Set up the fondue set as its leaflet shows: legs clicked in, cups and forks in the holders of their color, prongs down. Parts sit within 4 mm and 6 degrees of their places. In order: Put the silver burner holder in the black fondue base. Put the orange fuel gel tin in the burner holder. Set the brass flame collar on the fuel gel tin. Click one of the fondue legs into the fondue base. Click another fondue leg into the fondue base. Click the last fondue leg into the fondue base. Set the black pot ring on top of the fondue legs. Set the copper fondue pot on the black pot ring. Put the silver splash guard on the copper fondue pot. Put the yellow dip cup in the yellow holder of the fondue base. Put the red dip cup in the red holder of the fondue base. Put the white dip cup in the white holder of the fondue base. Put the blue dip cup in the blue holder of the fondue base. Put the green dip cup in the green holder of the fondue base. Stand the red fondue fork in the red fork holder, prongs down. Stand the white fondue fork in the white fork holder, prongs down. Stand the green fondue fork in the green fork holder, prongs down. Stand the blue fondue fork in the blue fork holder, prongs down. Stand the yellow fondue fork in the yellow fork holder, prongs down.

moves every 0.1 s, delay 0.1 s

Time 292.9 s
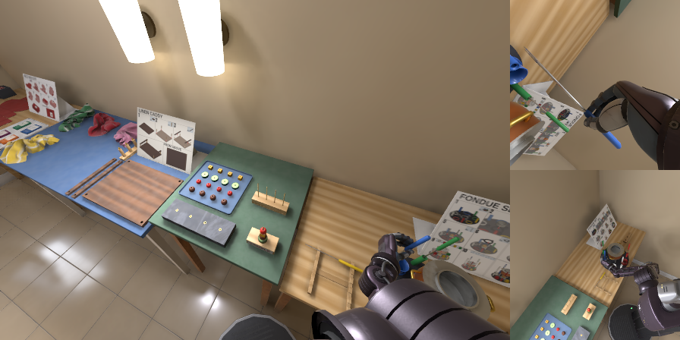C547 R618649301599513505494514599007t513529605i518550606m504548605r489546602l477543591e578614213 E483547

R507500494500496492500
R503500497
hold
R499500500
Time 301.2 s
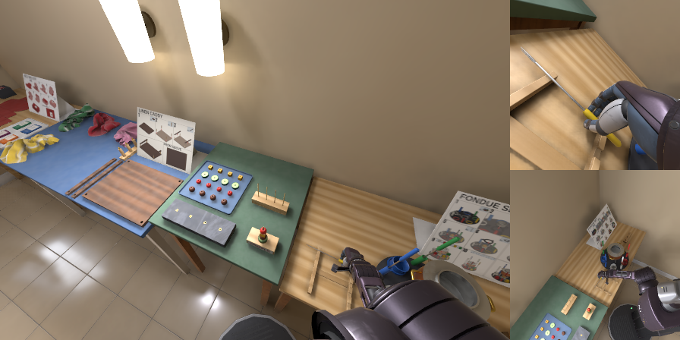C547 R590702308500600500538500592011t513527605i518551606m504551606r489552602l477554591e568625229 E483547

Rt500500499i500498499r500495500l500496500
Rl500496500
Rt500509498i499495499m500500499r500493500l500493500
Rt501511498i499495499m500500499
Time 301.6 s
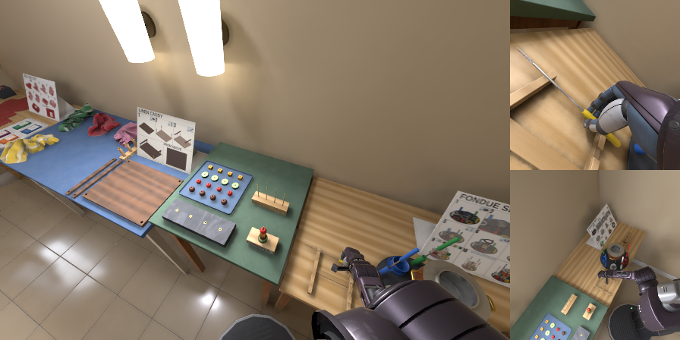C547 R590702308500600500539500592009t513526605i518549606m504547606r489547602l477549591e568626229 E483547

hold
R499497500m500499499r501497499
R499492500r501496499
R499481500r501497499
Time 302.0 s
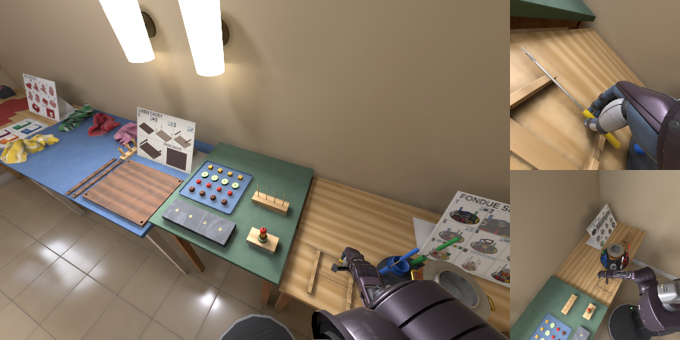C547 R590702308500600500539500592008t513527605i517548606m503548606r488544603l477544591e568626229 E483547

R499470499
R500458495
R502450490
R504446486t499509497i500494498
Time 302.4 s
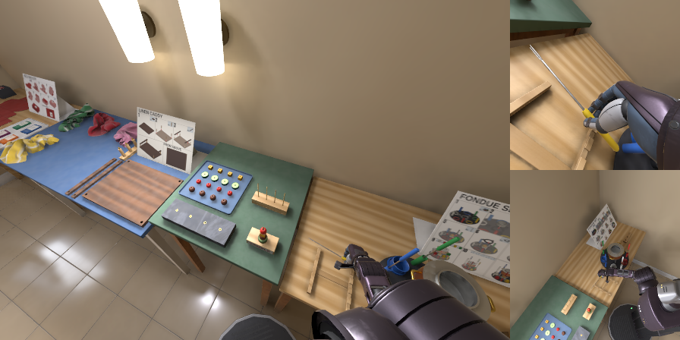C547 R590692307500600500539500592008t514528605i517549606m503548605r489543603l477544591e570623224 E483547

R505444483
R505445482
R505445480
R505445480
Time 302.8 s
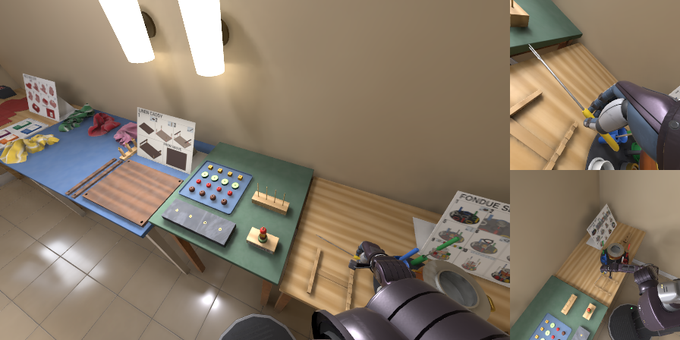C547 R592671301501600500539499592008t513528605i518549606m503548605r489543603l477544591e576616213 E483547

R506446480
R505451482
R504457484t498509497i500495498e508480484
R503467488e501489489
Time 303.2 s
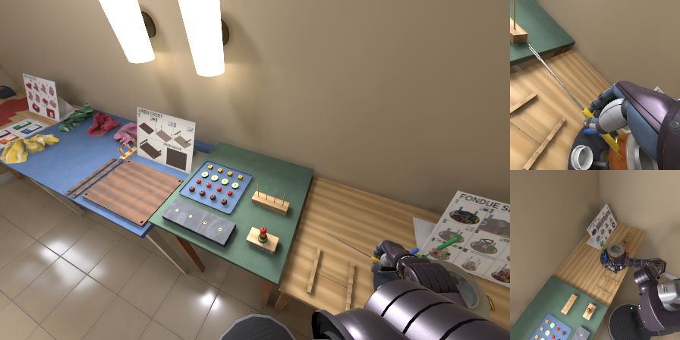C547 R594650293501600500539499592008t513527605i518549606m503548605r489543603l477544591e582605204 E483547

R502476491e499493493
R500486495
R500494498
hold
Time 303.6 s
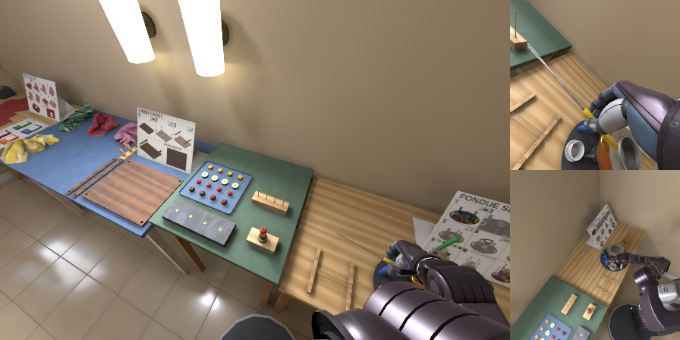C547 R596640289500600500539499592008t513527605i518549606m503548605r489544603l477544591e582602200 E483547

hold
hold
Rt498508498m500500501r501497498
R498499501 B498497498
B496490496
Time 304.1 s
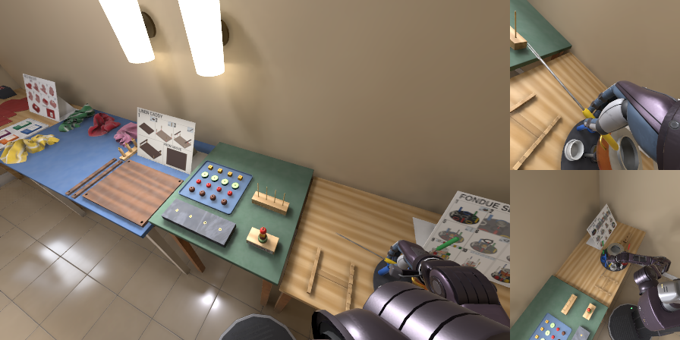C547 R596640289500600500539500592008t513527605i518549606m503548605r489544603l477544591e582601200 E483547

Rm500498499r500498499 B492483493
B489476489
B485469486
B483462483
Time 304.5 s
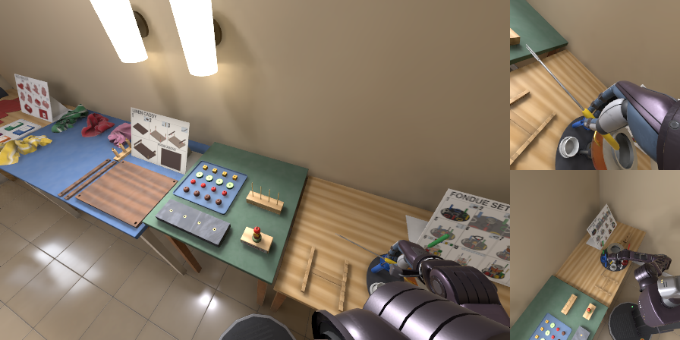C547 R596639289501600500539500592008t513527605i518549606m503547606r489543602l477544591e583601200 E483547

B480457481
B478453478
R499500500 B475448476
B473444475
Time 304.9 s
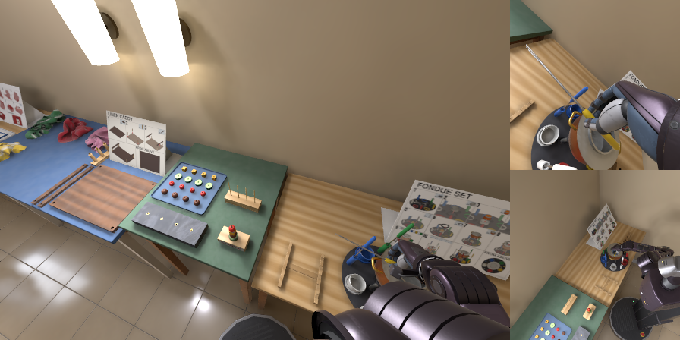C547 R596640289500600500539500592008t513527605i518549606m503547605r489543602l477544591e583601200 E483547

B472441474
B471439472
B470438472
B470438472
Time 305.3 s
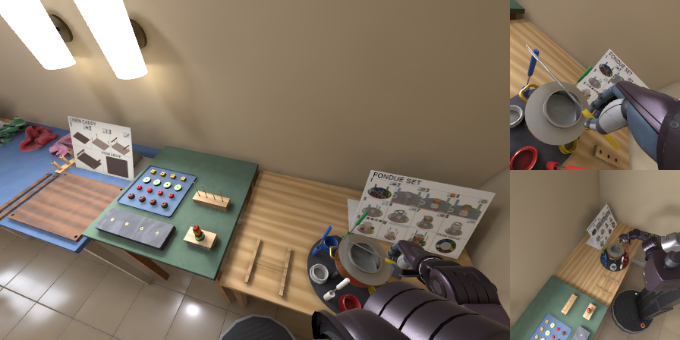C547 R596640289500600500539500592008t513527605i518549606m503547605r489543602l477544591e582601200 E483547

B471438472
B471440472
B472442473
B473444475
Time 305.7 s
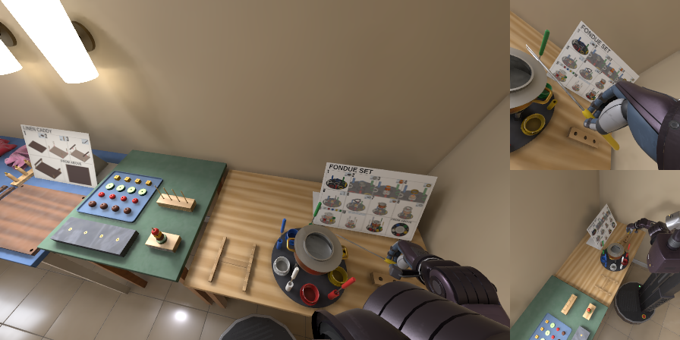C547 R596640289500600500539500592008t513527605i518549606m503547605r489543602l477544591e585601199 E483547

B476448477
B477452478
B480458480
B483463483
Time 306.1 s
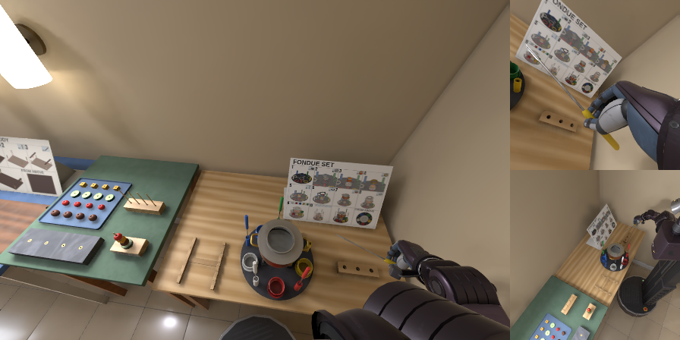C547 R595640289500600500539500592008t513527605i518549606m503547605r489543602l477544591e581601200 E483547

B486470487
B489476490
B492483493
B496490495
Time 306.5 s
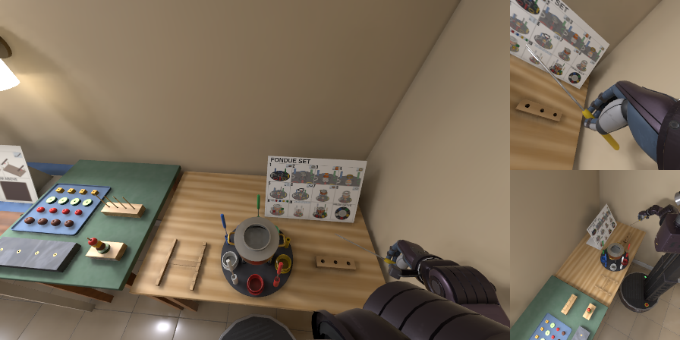C547 R595640289500600500539500592008t513527605i518549606m503547605r489543602l477544591e581601200 E483547

hold
hold
hold
hold
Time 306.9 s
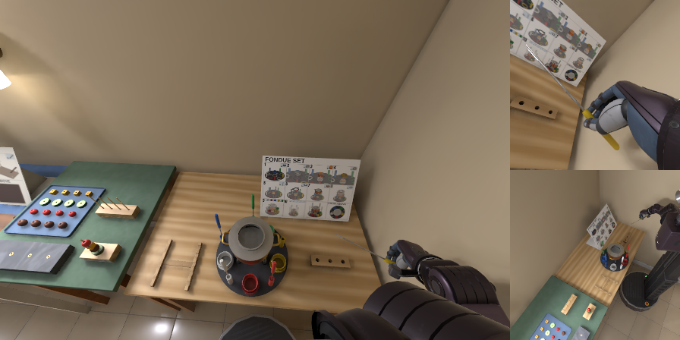C547 R595640289500600500539500592008t513527605i518549606m503547605r489543602l477544591e582601200 E483547

hold
R496504506500495496500
R490508512501490492500
R485511517502486489500
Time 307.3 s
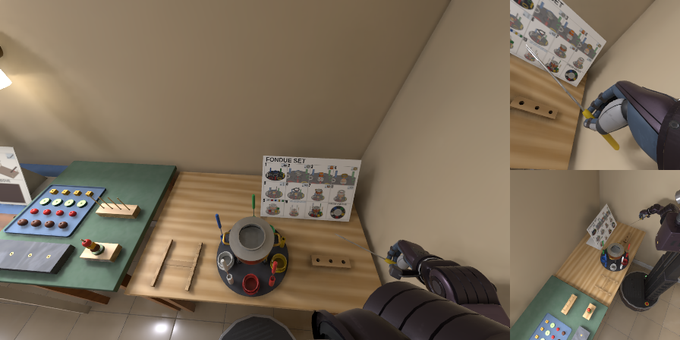C547 R595640289502600500537499593008t513527605i518549606m503547605r489543602l477544591e582601201 E483547

R484512517502485488500
R484512516503484487500
R484511514504483486500
R483510513505483487500
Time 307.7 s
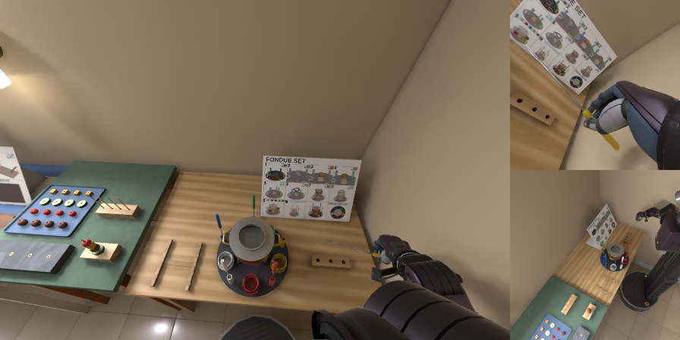C547 R591645295517598505518492598008t513527605i518549606m503547605r489543602l477544591e582605203 E483547

R483509512505483487500t499509498i500496499m500500499
R483508510506484487500
R483507509506484487500
R483506507507484488500
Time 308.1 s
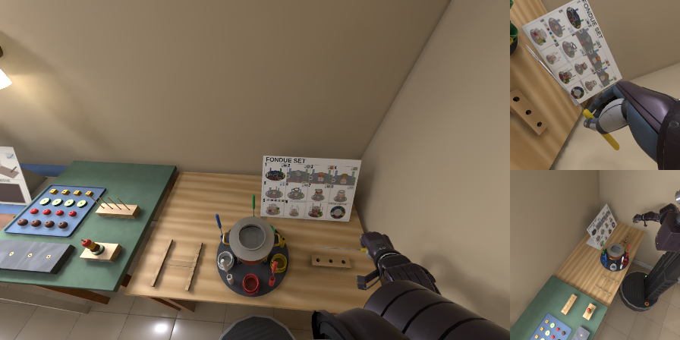C547 R586648300530594515496486599008t513527605i518549606m503548605r489543602l477544591e580607204 E483547

R483505506507483488500
R483505505508483489500
R483504505509484489500
R483503504509484490500
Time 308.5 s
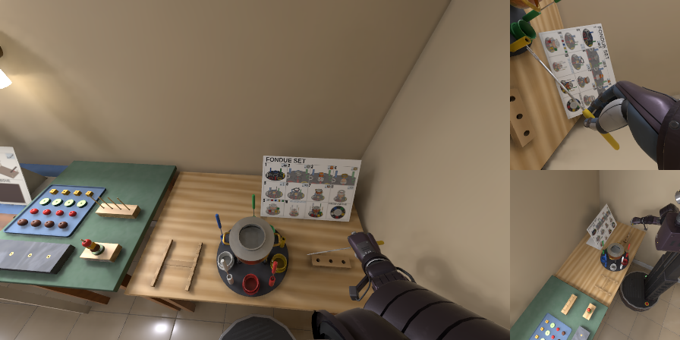C547 R581650303541586531472479594008t513528605i518549606m503548605r489544602l477544591e578607202 E483547

R482502503509484490500
R482502502509483490500
R482502502510483490500
R482501502510483491500
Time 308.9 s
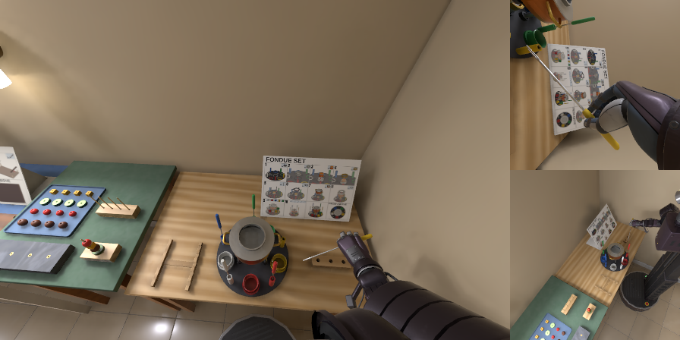C547 R574651305543574552447474580008t513528605i518549606m503548605r489544602l477544591e577606201 E483547

R482500501510483492500
R482499501510483492500
R482499501511483492500
R482499502511482493500
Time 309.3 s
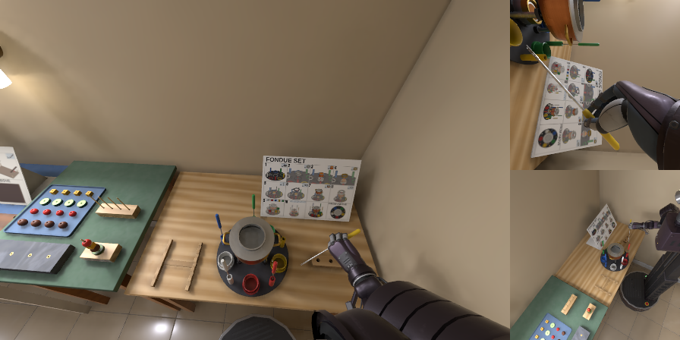C547 R567650306537560571427472562008t513528605i518549606m503548605r489544602l477544591e578605200 E483547

R482498502510482493500
R483498503510482493500
R482499503510482494500
R482498504510482494500
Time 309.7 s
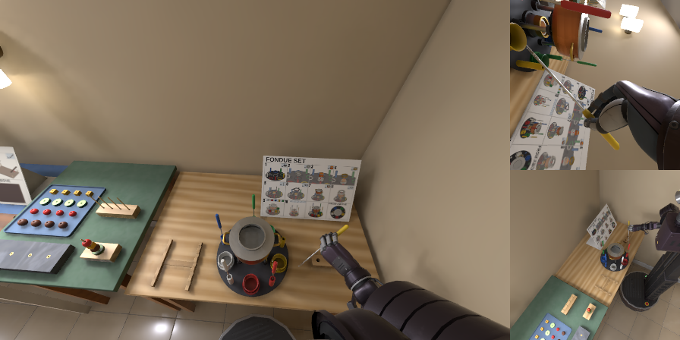C547 R560649307523546586412473539008t513528605i518549606m503548605r489544602l477544591e581605203 E483547

R482498504510482494500
R483498505510482494500
R483498507510482494500
R483498508510482494500
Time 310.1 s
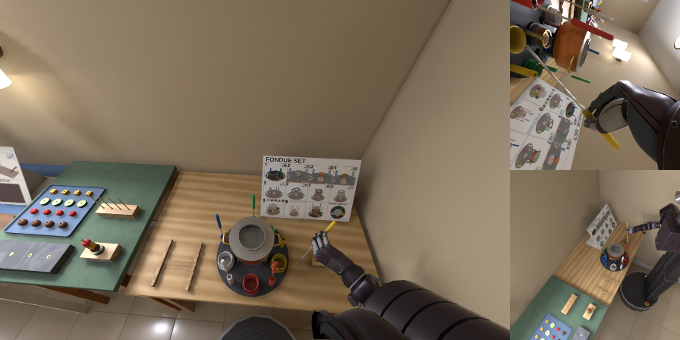C547 R553648309505532595404477513008t513528605i518549606m503548605r489544602l477544591e585605209 E483547

R483498508510482494500
R483499509509482494500
R483499510509482494500
R484499512509482494500
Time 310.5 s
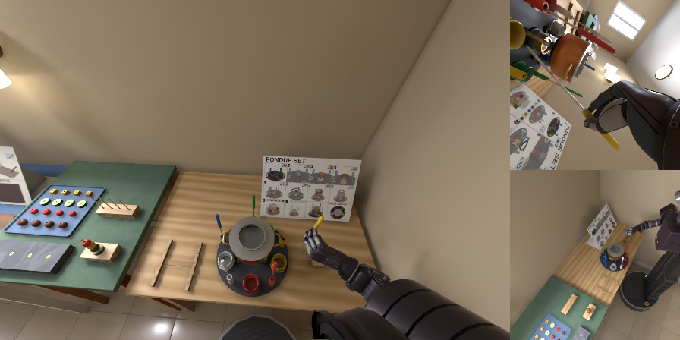C547 R546647312484520597402485486008t513528605i518549606m503548605r489544602l477544591e590606218 E483547

R485500513510481494500
R484500514510481494500
R484500515510482494500
R485501516510483494500
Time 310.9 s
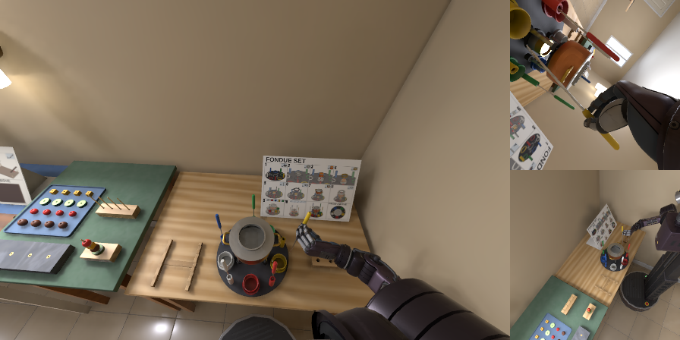C547 R539647316461509592408496461008t513528605i518549606m503548605r489544602l477544591e593608230 E483547

R486501516510483494500
R487501515509484495500
R489501513508487495500
R491501510506490496500
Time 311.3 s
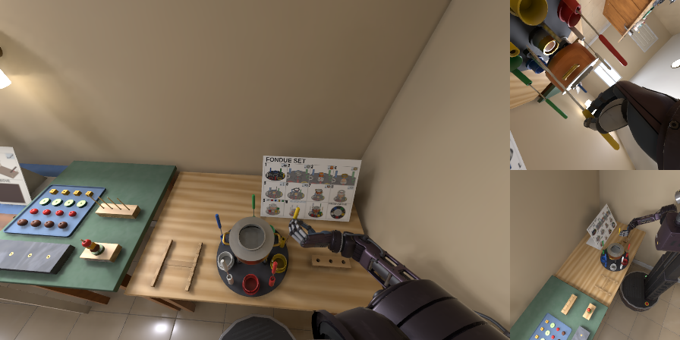C547 R534647322442501581419509442008t513528605i518549606m503548605r489544602l477544591e594610244 E483547

R493500507504493497500
R496500504
hold
hold
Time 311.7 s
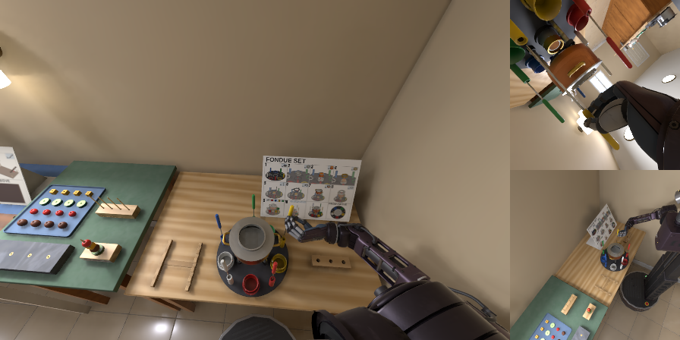C547 R531647324434499575426516435008t513528605i518549606m503548605r489544602l477544591e593610251 E483547

hold
hold
hold
R498500499
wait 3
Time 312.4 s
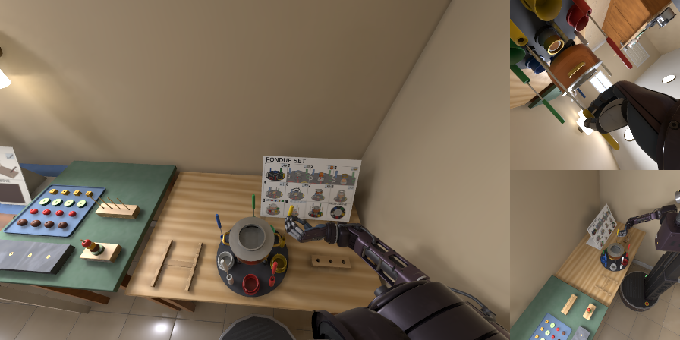C547 R531647324434499575426516435008t513528605i518549606m503548605r489544602l477544591e593610250 E483547

R499500499
R499502498501499499500
R499507498
R498510499
R498508500
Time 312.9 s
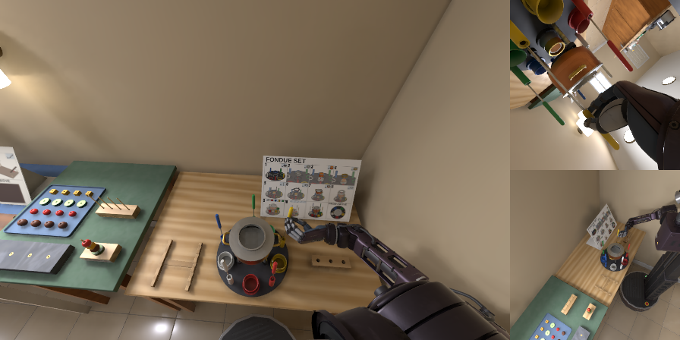C547 R531648324433499574426517434008t513528605i518549606m503548605r489544602l477544591e592611251 E483547

hold
hold
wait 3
R500500500
hold
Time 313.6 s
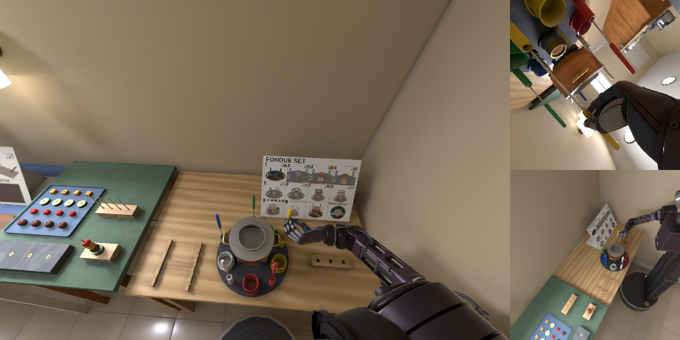C547 R531650324433499574426517434008t513528605i518549606m503548605r489544602l477544591e591612251 E483547

hold
hold
R498513500499500501500
R498526499
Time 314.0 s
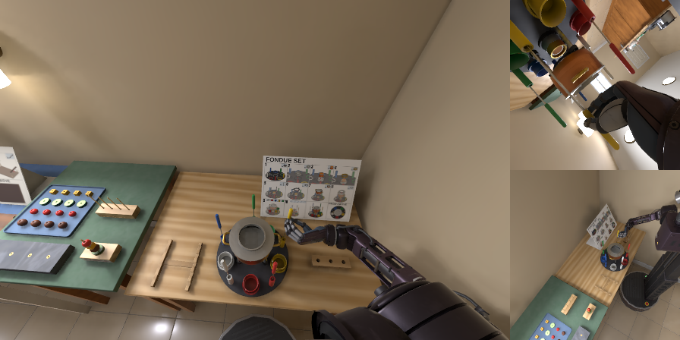C547 R531650324433499574426517434008t513528605i518549606m503548605r489544602l477544591e591612251 E483547

R497535499499500502500
R497534499t499510497i499495499m500500501
R497529499499500501500
R498521499
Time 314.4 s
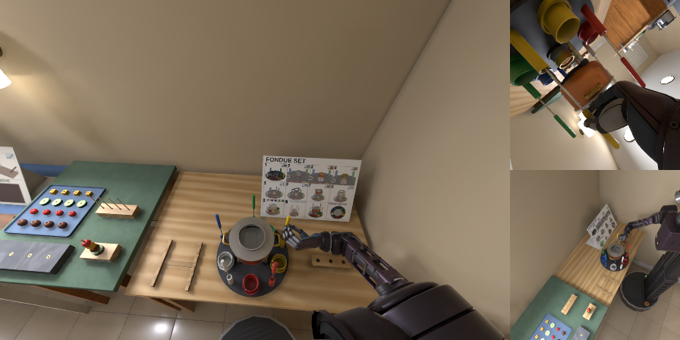C547 R531662323433498574426514434008t513527605i518549606m503548605r489544603l477544591e584617254 E483547

R499511499m500498499
R499504500
hold
R499500500499501500500
hold
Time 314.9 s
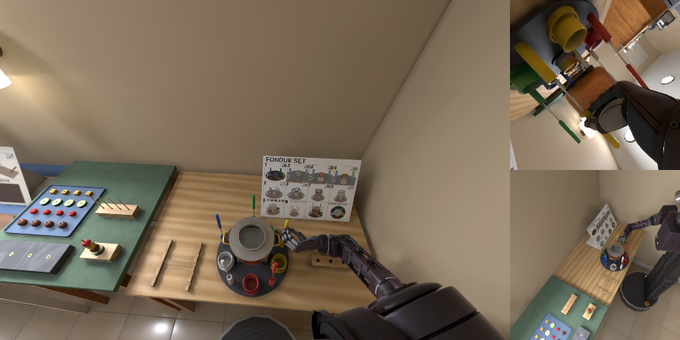C547 R530667323433498574426514434008t512528605i518549606m503548605r489545603l477544591e580620256 E483547

hold
Rt500505499i500498499m500499500r501498499
Rt501500500i500501500m500500501r500499500
Rt500498500i500502500m500502500r500502500l500502500
Rt500496500i500504500m500505500r500505500l500505500
Rt500494499i500508499m500507499r499511499l500509500
Rt500497499i500505499r500510499
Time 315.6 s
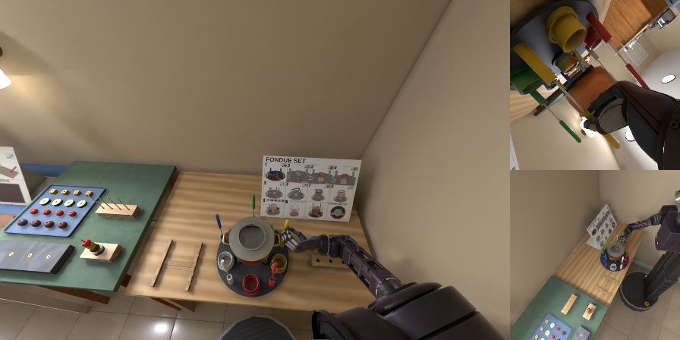C547 R531667323434498575426513435012t512525605i518551606m503550606r489546603l477545591e580620255 E483547

Rt500500499r501506500l500507500
Rm500501500r501502500l500506500
R502500496i500499500
R508500490
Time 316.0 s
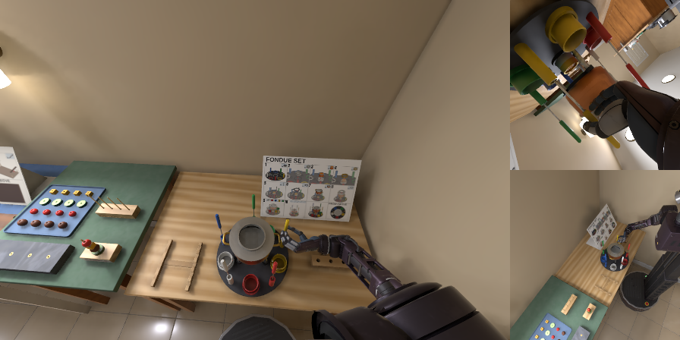C547 R530667323434498575426513435020t512523604i518556605m503555605r489556602l477554591e580620255 E483547

R515499483
R519497478
R520495476
R519494477
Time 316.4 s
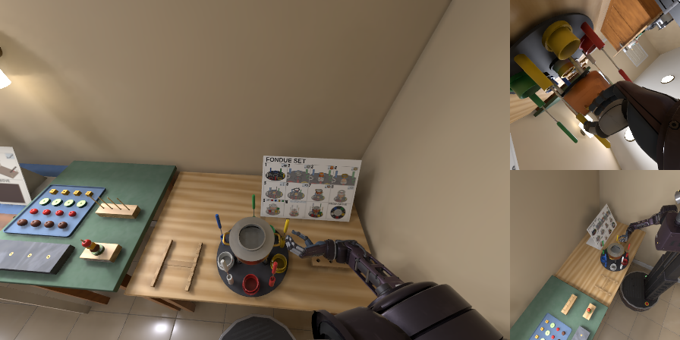C547 R535667318434499575425513435019t512523604i518555605m503555605r489555602l477557591e584618251 E483547

R515495482
R511498488
R506501493
R502502496
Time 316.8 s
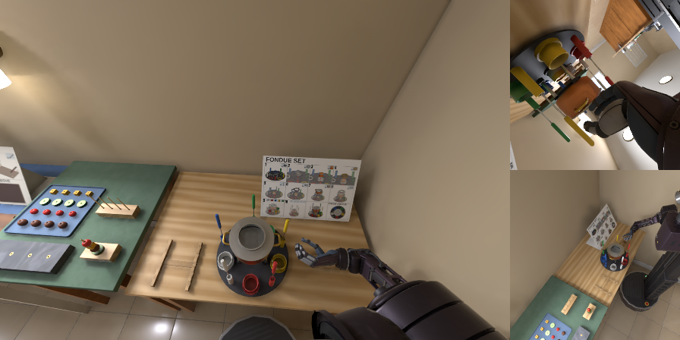C547 R542665311434499575425513435019t512523604i518555605m503555605r489555602l477557591e588614245 E483547

hold
hold
hold
hold
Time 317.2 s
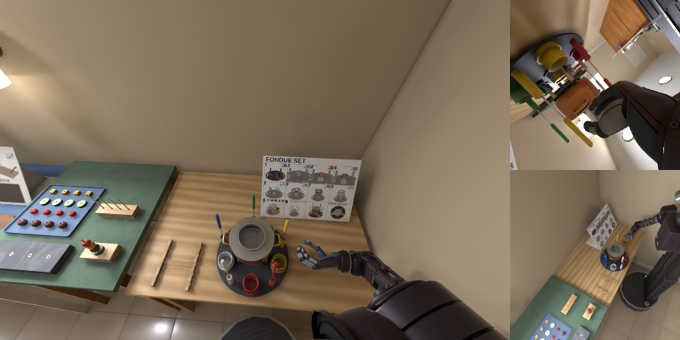C547 R543666309434498575426513435019t512523604i518555605m503555605r489555602l477557591e589614245 E483547

hold
hold
hold
hold
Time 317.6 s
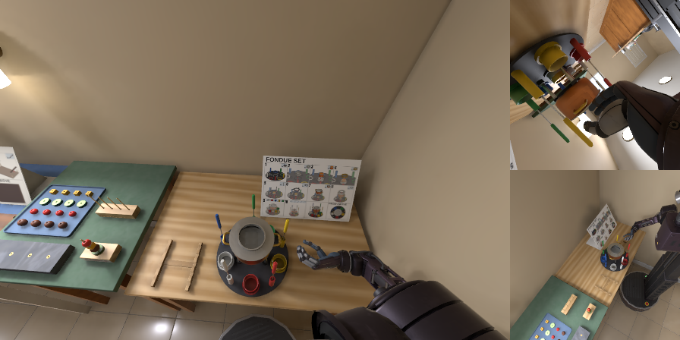C547 R543666309434498575426513435019t512523604i518555605m503555605r489555602l477557591e588614245 E483547

hold
hold
hold
hold
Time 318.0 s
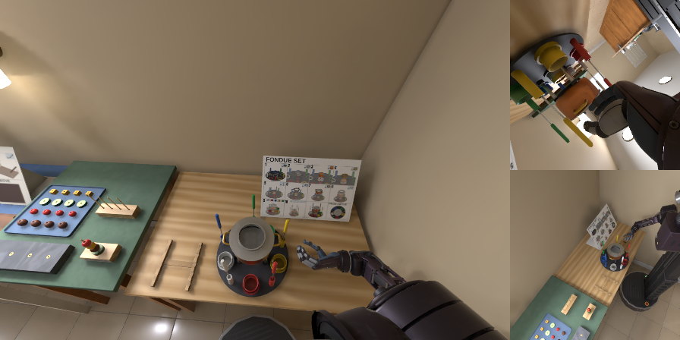C547 R543666309434498575426513435019t512523604i518555605m503555605r489555602l477557591e588614245 E483547

done
